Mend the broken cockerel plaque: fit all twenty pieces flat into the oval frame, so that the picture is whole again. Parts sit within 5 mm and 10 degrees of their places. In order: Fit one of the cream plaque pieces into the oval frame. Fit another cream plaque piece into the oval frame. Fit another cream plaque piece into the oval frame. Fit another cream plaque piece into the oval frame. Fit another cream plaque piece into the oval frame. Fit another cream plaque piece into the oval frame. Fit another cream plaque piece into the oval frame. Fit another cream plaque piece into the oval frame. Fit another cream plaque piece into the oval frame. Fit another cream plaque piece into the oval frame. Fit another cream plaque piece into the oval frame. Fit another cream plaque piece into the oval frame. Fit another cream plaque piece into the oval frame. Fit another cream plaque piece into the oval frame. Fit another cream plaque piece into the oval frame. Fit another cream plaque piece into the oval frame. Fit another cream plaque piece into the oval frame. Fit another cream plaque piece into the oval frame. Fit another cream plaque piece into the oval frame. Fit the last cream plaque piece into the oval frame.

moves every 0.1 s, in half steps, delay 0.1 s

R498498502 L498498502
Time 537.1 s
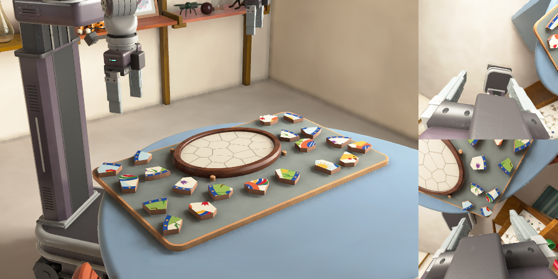C525 R453617544500600500469500405094e430508587 L537614711500600500469500405094e491506721

R499498510
R500498520
R504496545
R504498577
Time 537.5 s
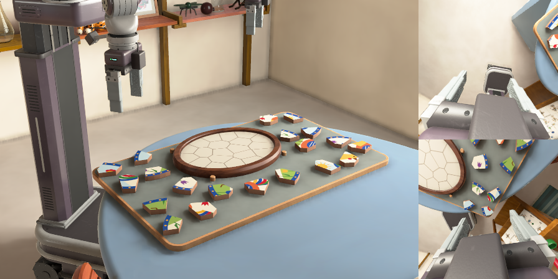C525 R453617547500600500469500405094e430508588 L537614711500600500469500405094e491506721

R506498603
R508498619
R509498628
R507498629
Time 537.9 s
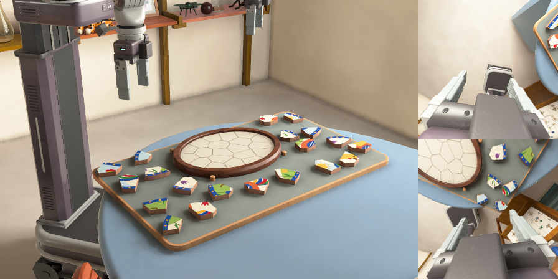C525 R455617569500600499469499405094e433500597 L537614711500600500469500405094e491506721

R508498625
R508498621
R506500603
R504500585
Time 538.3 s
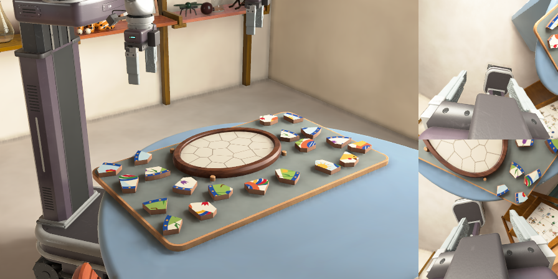C525 R457617594500600499469499405094e437494610 L537614711500600500469500405094e491506721

R502500560
R503498534
R500498518
hold
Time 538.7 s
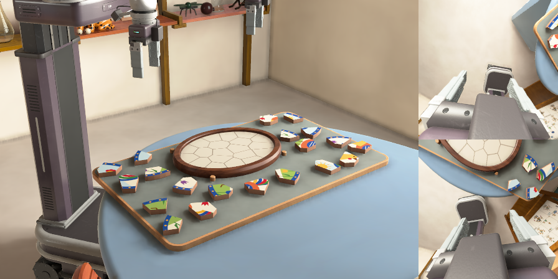C525 R458617605500600499469499405094e439493618 L537614711500600500469500405094e491506721

hold
hold
hold
hold
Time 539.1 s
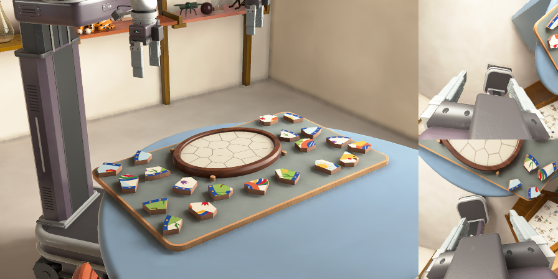C525 R458617605500600500469500405094e439493618 L537614711500600500469500405094e491506721

hold
R498498502
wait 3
B503500497
B511501487
B521501475
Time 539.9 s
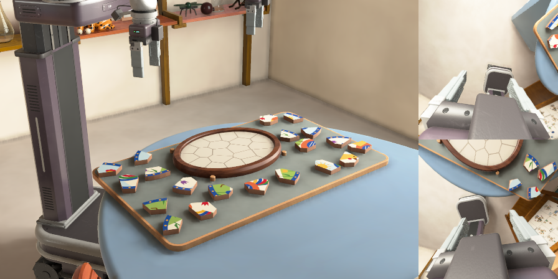C525 R458617605500600500469500405094e439493618 L537614710500600500469500405094e491506721

L504502498 B532501462
B542501451
B550501442
R500500498 B556500434
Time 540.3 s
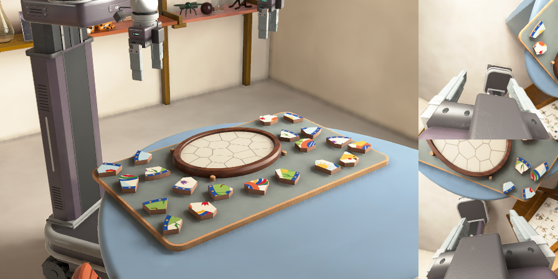C525 R460616596500600500459500409094e443493610 L549614693501600500459500409094e506506708

B561500428
B563500426
B564500426
B562500427
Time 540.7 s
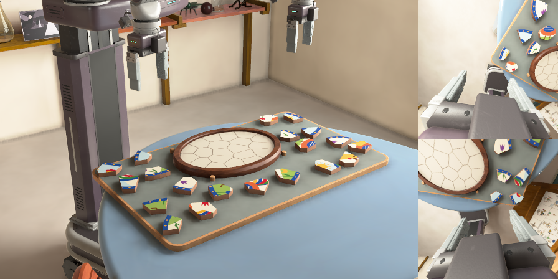C525 R462617577500600500442500419094e448493594 L570615653500600500442500419094e529506677

B558500432
B553500437
B546500445
B536501457
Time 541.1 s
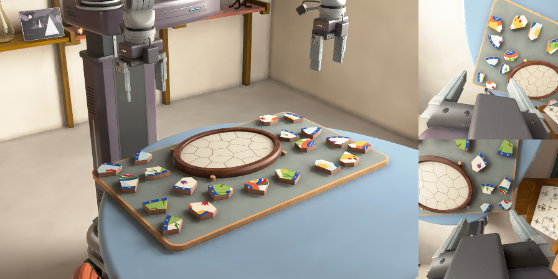C525 R461617558500600500426500432094e450492578 L581615611500600500426500432094e546506642

B527501468
B516501481
hold
hold
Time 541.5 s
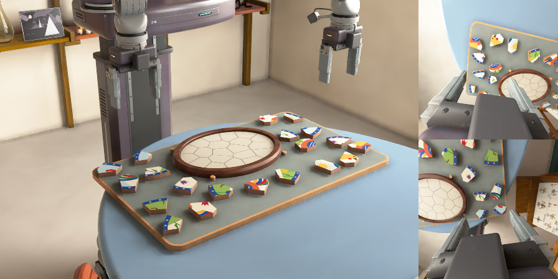C525 R458617548500600500420500440094e449492570 L583615589500600500420500440094e552505624

hold
hold
hold
hold
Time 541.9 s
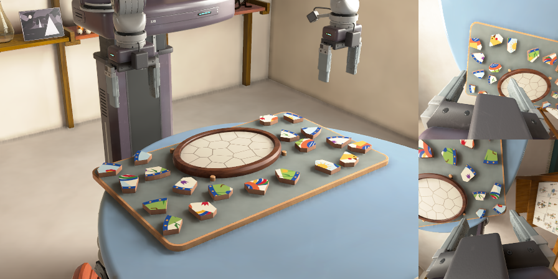C525 R457616549500600500420500440094e450493570 L583614590500600500420500440094e552506624

hold
hold
hold
R500504502 L500504502
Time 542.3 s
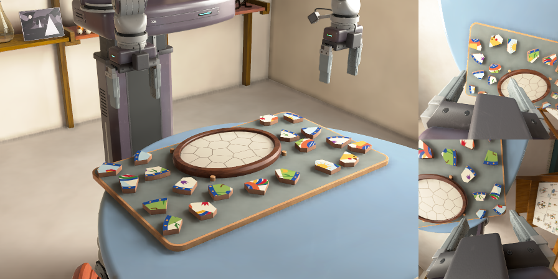C525 R458617548500600500420500440094e450493570 L583614589500600500420500440094e552506624

R500516500e502518498 L500516500e500520498
R500532500e500534500 L500532500e500536500
R498546502e500548500 L498544502e500548500
R498554502e503554494 L498552502e502552496
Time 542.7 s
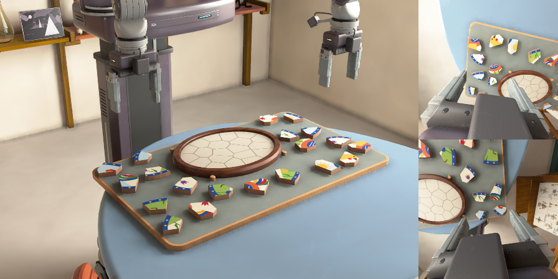C525 R458620548500600500420500440094e450496569 L583618589500600500420500440094e552510624

R500550502e503550494 L498552502e502550496
R500542502e502544498 L500544502e502546498
R500538502e500540500 L500538502e500542500
R498538502e500542500 L500536502e500542500
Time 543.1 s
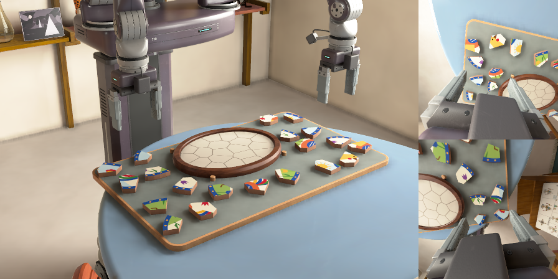C525 R458631549500600500420500440094e450507568 L583629589500600500420500440094e553520623

R498540502e500544500 L500540502e500544500
R500540500e500544500 L500540502e500544500
R500536500e500540502 L498536502e500542500
R500526502e497530508 L498524500e498532502
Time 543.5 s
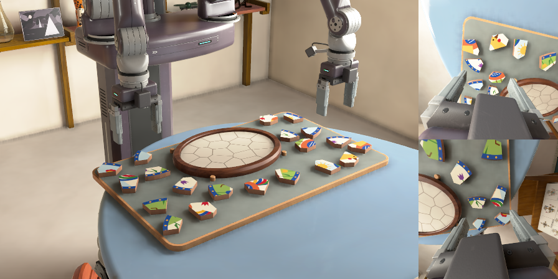C525 R458640549500600500420500440094e450516568 L583638589500600500420500440094e553529624

L498512502
hold
L500498502
hold
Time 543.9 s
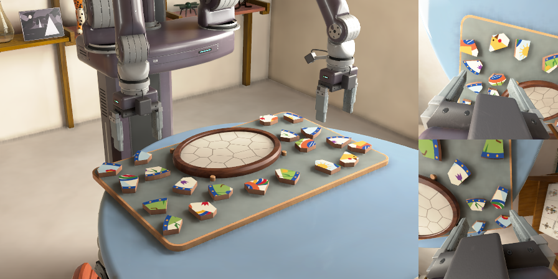C525 R458643549500600500420500440094e450519570 L583641589500600500420500440094e552533624

hold
R510500497500506500474 L489508505500508500469
R525500492500516500500 L477518508500518500500
R552506481500534500500 L459534512500532500500
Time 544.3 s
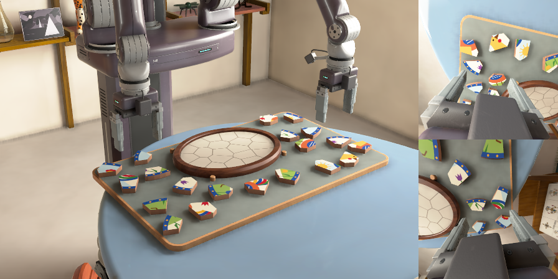C525 R459644548500600500419500441087e450520569 L583642589500600500419500442084e552533624

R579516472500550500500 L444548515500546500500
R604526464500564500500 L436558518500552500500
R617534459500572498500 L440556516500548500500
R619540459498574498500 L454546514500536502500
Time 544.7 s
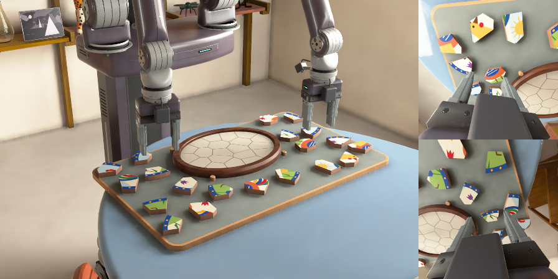C525 R474647542499600500404499471068e460525567 L572652592500600500405500468063e550535621

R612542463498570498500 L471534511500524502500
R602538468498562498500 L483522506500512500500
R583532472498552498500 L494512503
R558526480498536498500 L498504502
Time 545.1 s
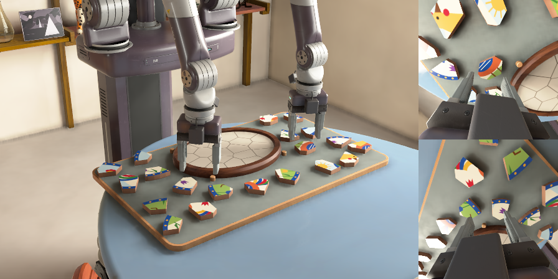C525 R497656534499600500402499521068e474539564 L565660594500600500401500487063e548540618

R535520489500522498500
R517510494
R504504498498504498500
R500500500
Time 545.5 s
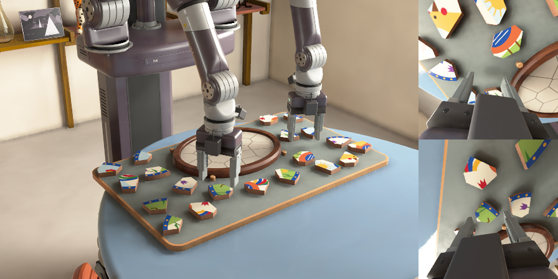C525 R506660531499600501408499539068e479546562 L565661594500600500401500487063e548540617

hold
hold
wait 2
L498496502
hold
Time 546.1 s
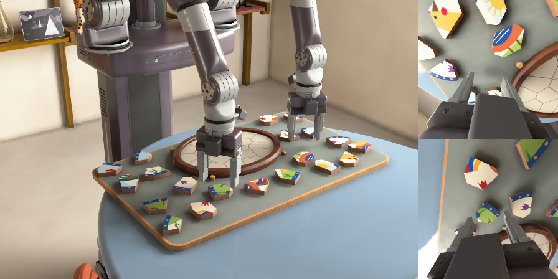C525 R506660531500600500408500539068e479546563 L565660594500600500401500487063e548540617

hold
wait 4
L500494502
L500488500
L499480494
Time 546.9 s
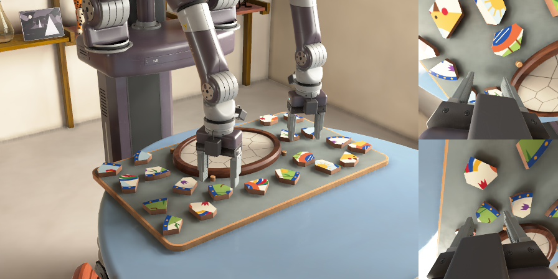C525 R506660531500600500408500539068e479546563 L565660594500600500401500487063e548540618

L496476483500502500500
L492482461498504500500
L488490439498504500500
L487504428500504500500
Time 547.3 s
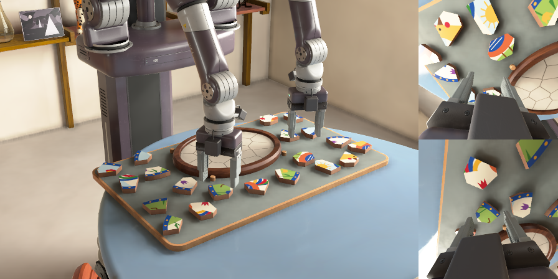C525 R506660531500600500408500539068e479546563 L564656588500600500401500489063e546538617

L489512431500504500500
L491514447
L493510465498502500500
L496506483
